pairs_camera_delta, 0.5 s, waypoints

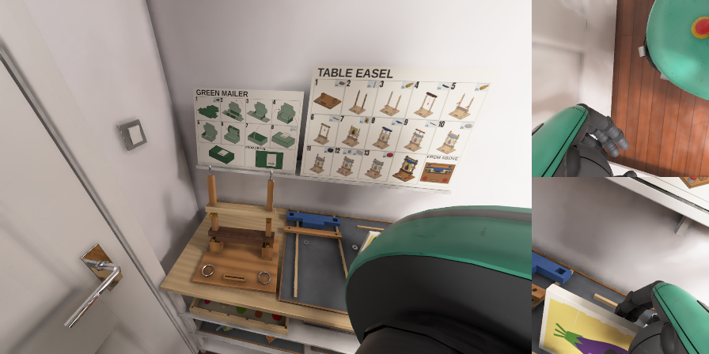R 483 233 641, -25 67 70, 16 -68 71, 29, tips 14 26 124, 24 69 126, 6 69 125, -10 41 66, -21 39 59. L -301 979 253, 26 95 -16, 51 -28 -81, 25, tips 15 -27 124, 21 -67 126, 4 -66 125, -12 -68 122, -27 -70 109. Base. Head -36 31. Camera 1450, 1 -85 -53

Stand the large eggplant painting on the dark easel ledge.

R: position x=-67 y=-17 z=+16 rotation rx=-16.6 ry=+18.8 rz=-22.1 grip=+1 thumb thumb_x=+0 thumb_y=+0 thumb_z=+0 index index_x=+0 index_y=+0 index_z=+0 middle middle_x=+0 middle_y=-1 middle_z=+0 ring ring_x=+0 ring_y=+0 ring_z=+0 little little_x=+1 little_y=+0 little_z=+0 | L: position x=+0 y=+0 z=+0 grip=+1 thumb thumb_x=+0 thumb_y=+0 thumb_z=+0 index index_x=+0 index_y=+0 index_z=-1 middle middle_x=+0 middle_y=+1 middle_z=+0 little little_x=+0 little_y=-1 little_z=+0 | head pan=+0.1 tilt=+0.0
